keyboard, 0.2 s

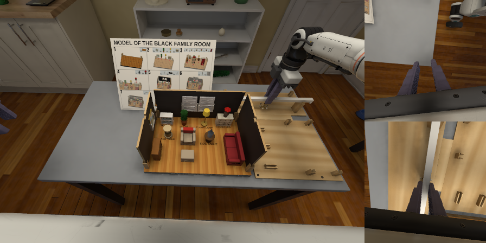R 375 486 473, 0 100 0, -3 0 -100, 15. L -401 278 200, 0 100 0, 20 0 -98, 30. Base. Head 2 54. Camera 564, 0 81 59, 100 0 0

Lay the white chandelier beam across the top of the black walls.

R> r20 x4
